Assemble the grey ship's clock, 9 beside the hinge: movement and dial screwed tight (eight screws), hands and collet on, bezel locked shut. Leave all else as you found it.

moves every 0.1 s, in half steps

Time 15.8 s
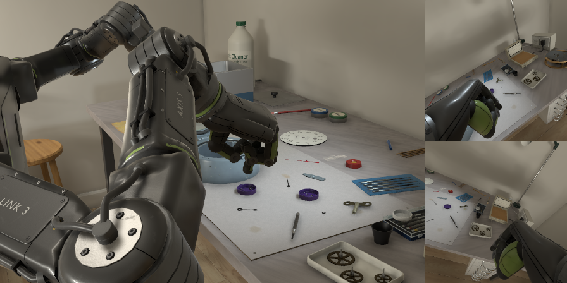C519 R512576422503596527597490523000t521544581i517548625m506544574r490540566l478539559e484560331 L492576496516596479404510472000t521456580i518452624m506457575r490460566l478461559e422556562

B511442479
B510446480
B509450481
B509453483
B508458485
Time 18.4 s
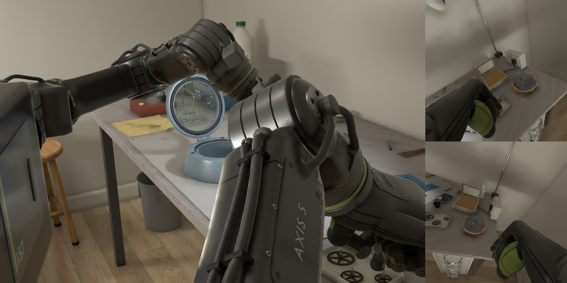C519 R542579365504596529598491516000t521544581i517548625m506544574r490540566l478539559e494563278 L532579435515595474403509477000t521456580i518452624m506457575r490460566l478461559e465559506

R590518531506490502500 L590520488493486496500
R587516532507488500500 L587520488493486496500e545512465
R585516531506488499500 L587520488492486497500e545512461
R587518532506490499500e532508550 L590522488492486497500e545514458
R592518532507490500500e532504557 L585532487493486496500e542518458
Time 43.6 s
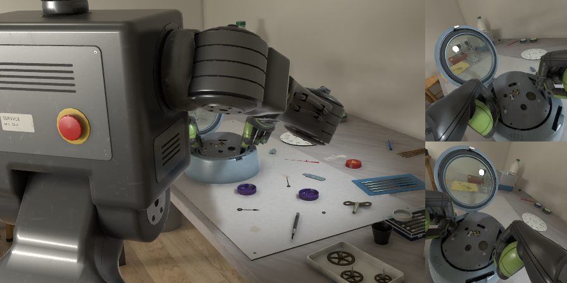C519 R516627583463592512512492599000t521544581i517550625m506544574r490540566l478539559e543574478 L488627585539592507497509400000t521456580i517453624m506457575r490460566l478461559e398572524

hold
hold
Ri500502500
hold
L508492496i499497501
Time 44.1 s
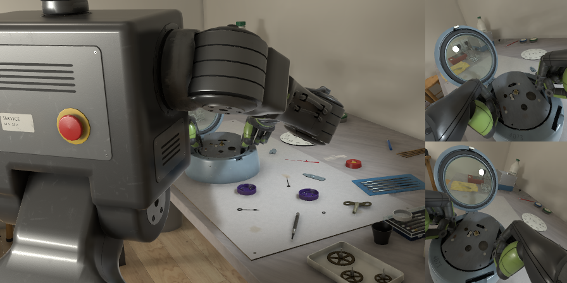C519 R516627583463592512512492599000t521544581i517551625m506544574r490540566l478539559e543574478 L488626585539592506496509400000t521456580i517454624m506457575r490460566l478461559e398572524

hold
Li499497501
Li500499500
hold
hold
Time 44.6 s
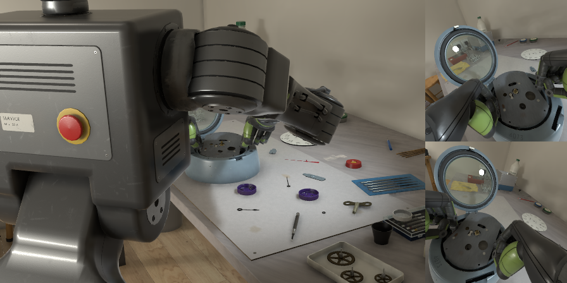C519 R516627583463592512512492599000t521544581i517550625m506544574r490540566l478539559e543574478 L488627585539592506496509400000t521456580i517449625m506457575r490460566l478461559e398572524

Li499498500
hold
hold
Li501507498
hold
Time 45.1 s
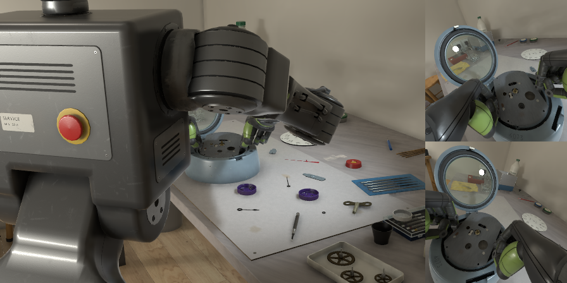C519 R516627583463592512512492599000t521544581i517550625m506544574r490540566l478539559e543574478 L488627585539592507497508400000t521456580i517448625m506457575r490460566l478461559e398572524

R488492497 L509492494i501508498
R486492496 L508494491
R486494496 L508496491i501505499
R487496498 L509498494i500503499
R487498498 L509500494i501504499
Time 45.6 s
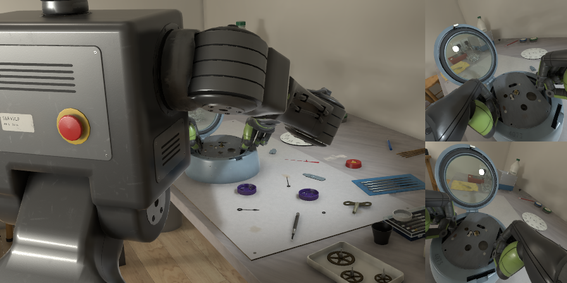C519 R516628582463592512512492599000t521544581i517550625m506544574r490540566l478539559e544574477 L487628584539592507497509400000t521456580i517454624m506457575r490460566l478461559e398573524

R486498500 L509500494i500502499e511496502
R487498501 L509500494
R487498498 L509498494
R487496498 L509498494i500503499
Ri499504501
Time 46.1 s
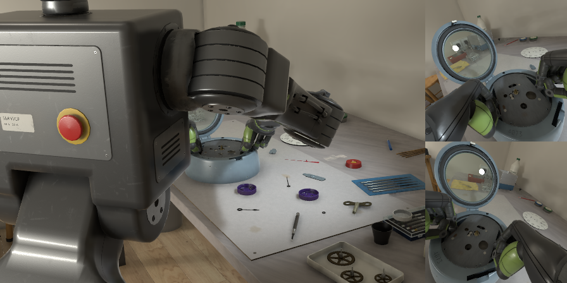C519 R516629582463592512512492599000t521544581i517550625m506544574r490540566l478539559e543575477 L487629584539592507497509400000t521456580i517454624m506457575r490460566l478461559e399573524

Li500502499
Li499500500
Ri500502500 Li500499500
Li500501500
Ri500501500 Li499500500
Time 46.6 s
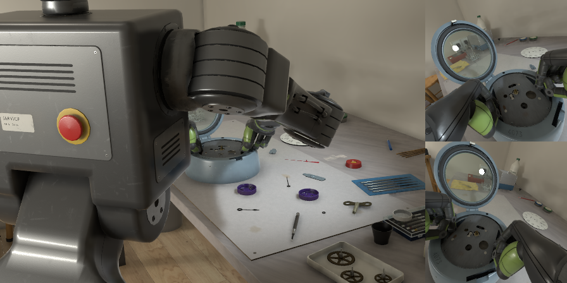C519 R516629582463592512512492599000t521544581i517551625m506544574r490540566l478539559e543575477 L488630584539592507497509400000t521456580i518454624m506457575r490460566l478461559e399573524

Li500499500
Li500499500
hold
hold
Li500501500
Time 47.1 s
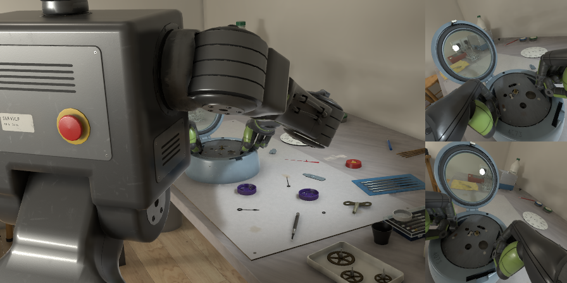C519 R516629582463592512512492599000t521544581i517549625m506544574r490540566l478539559e543575477 L488629584539592507497509400000t521456580i517452624m506457575r490460566l478461559e399573524

hold
hold
R492492502 L504490498
R496490502 L500490500
R496486502i499504501 L500486500
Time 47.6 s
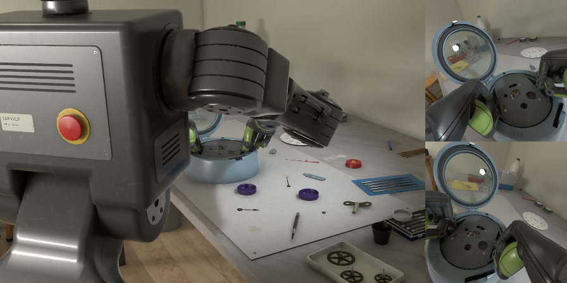C519 R516629582462592512512492599000t521544581i517549625m506544574r490540566l478539559e543575477 L487629584539592506496509400000t521456580i517452625m506457575r490460566l478461559e398573524

R497482501i499505501 L498482499
R500480500 L496482499
R500478500 L496482499
R500478500 L496482499
R501478498 L496480499
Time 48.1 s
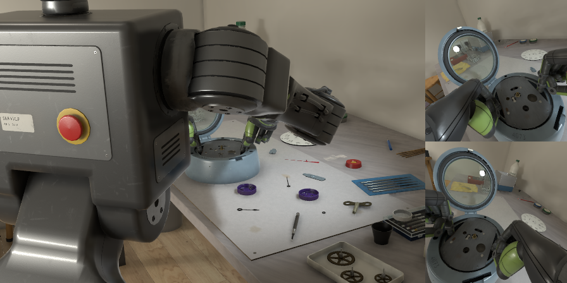C519 R517625583462592513512491599000t521544581i517550625m506544574r490540566l478539559e544574477 L486625584540592507496509400000t521456580i517453624m506457575r490460566l478461559e397571525

R501474498 L496476499
R504468498i500503501 L494470498
R503458495i500499500 L495460497i500499500
R500454493e518478498 L497454493
R500468493i500497499 L499468494
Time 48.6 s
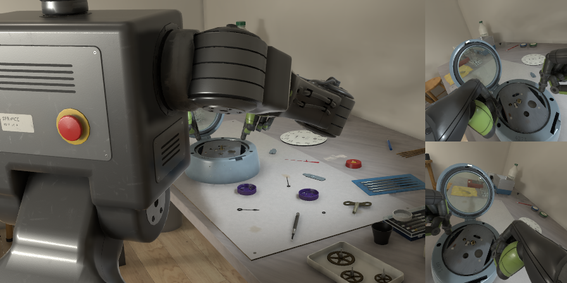C519 R517616582462592513512491599000t521544581i517549625m506544574r490540566l478539559e547570477 L486616584540592507496509400000t521456580i518454624m506457575r490460566l478461559e394568526

L498490496i500498501
R499498497 Li500498501
hold
hold
hold
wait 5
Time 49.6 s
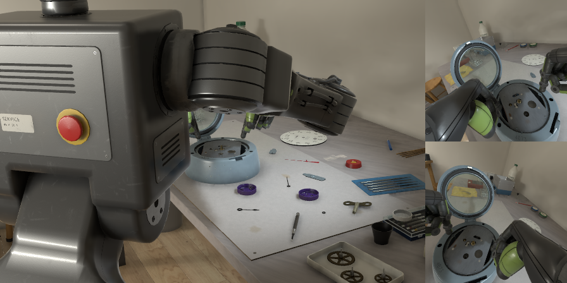C519 R518616582462592513511491599000t521544581i517548625m506544574r490540566l478539559e548569477 L485616584540592506496509400000t521456580i518452625m506457575r490460566l478461559e394567526

R487474484496500485500 L466484482e462488499
R474452471490502472500 L432470464e424482495
R467438466490502464500 L417464454501502503500e413480490
R466444465487502465500 L422466448498504506500e421480486
R472444467487502465500 L429468441499508512500e431474485
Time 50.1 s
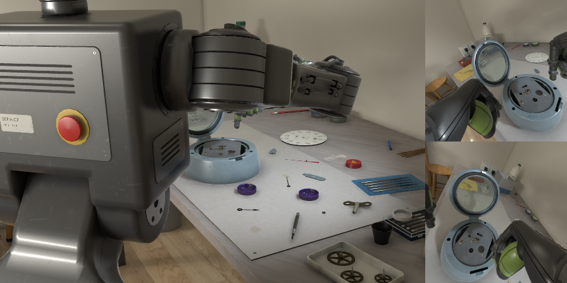C519 R512605575485599506512496599000t521544581i517548625m506544574r490540566l478539559e550561479 L470610575538592506495509401000t521456580i518452625m506457575r490460566l478461559e377563524

R475450469488502468500 L438472435499512516500
R484470480493502481500 L441474430498512521500
R496488492497500493500 L442474428497512522500
L442474428497514522500
L442474428497514522500e455468482
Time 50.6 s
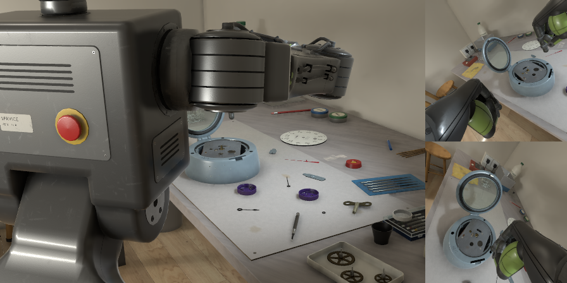C519 R509598571500600500512500599000t521544581i517548625m506544574r490540566l478539559e548555482 L453603557521598503483507402000t521456580i518452625m506457575r490460566l478461559e361556519

L442474428497514522500e457466481
L442474428497514522500e461472479
L442474428499514523500e460474478
L447476431498512521500
L468486455498508513500
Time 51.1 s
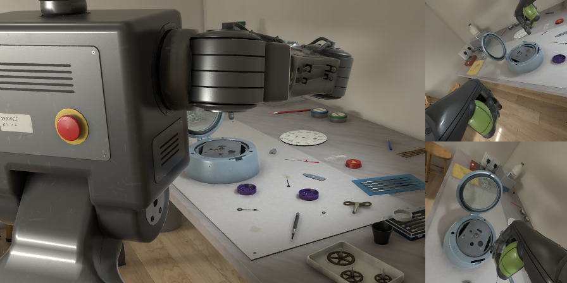C519 R509599571500600500512500599000t521544581i517548625m506544574r490540566l478539559e548555482 L436597539503600500470501405000t521456580i518452625m506457575r490460566l478461559e350549513

hold
L499498497
hold
hold
hold
hold
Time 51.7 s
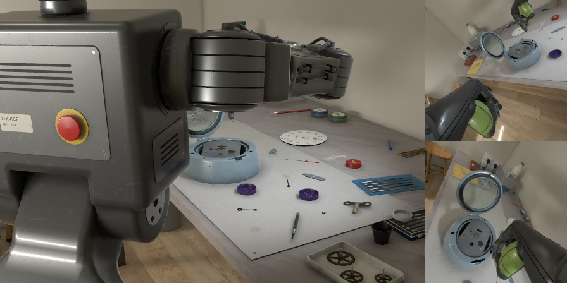C519 R509599571500600500512500599000t521544581i517548625m506544574r490540566l478539559e548555482 L435597537500600500469500405000t521456580i518452625m506457575r490460566l478461559e349548513

L503496495
hold
L502498497
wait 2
Rt500500502i500503501
Rt499498517i498517504
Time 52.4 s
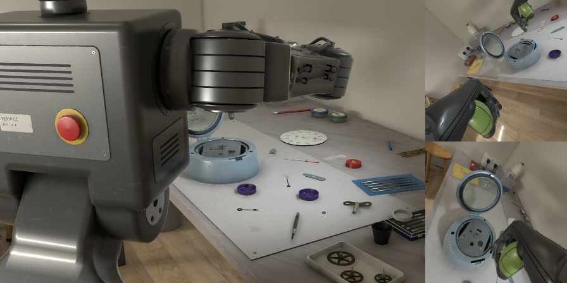C519 R509599571500600500512500599000t521544581i517548625m506544574r490540566l478539559e548555482 L435596537500600500469500405000t521456580i518452625m506457575r490460566l478461559e350548513

Rt496481538i497538504
Rt495458540i498548499l501500500
Rt495449522i500539495
Rt498464505
Rt499483498
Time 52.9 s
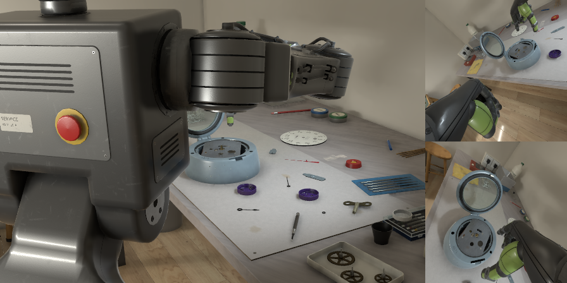C519 R509599571500600500512500599064t515494625i515601625m506544574r490540566l478539559e548555482 L435596537500600500469500405000t521456580i518452625m506457575r490460566l478461559e350548513

Rt499493499
Rt500497499
hold
Lt500500503i499496501
Lt499502518i497481504
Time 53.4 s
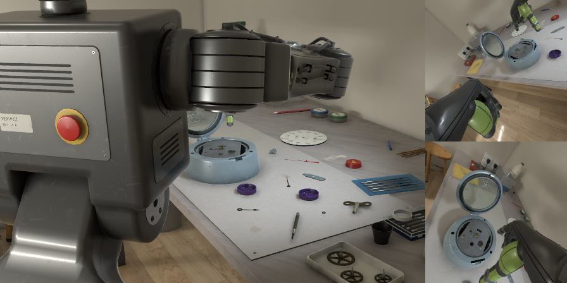C519 R509599571500600500512500599071t515488623i515603625m506544574r490540566l478539559e548555482 L435596537500600500469500405000t521456582i517451625m506457575r490460566l478461559e350548513

Lt497519538i497466504
Lt495548539i499456501l501500500
Lt495552522i500462496
Lt498533504i501475495
Lt499514497
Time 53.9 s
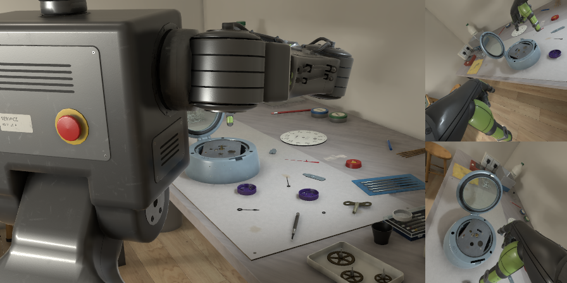C519 R509599571500600500512500599071t515488623i515603625m506544574r490540566l478539559e548555482 L435596537500600500469500405066t515508624i515397625m506457575r490460566l478461559e350548513

Lt500506499i500496499
hold
hold
R501490498e499494502 L501490498e502490501
R501474498e499480502 L501474498e502476501
R501460496e499466502 L501460498e500466500
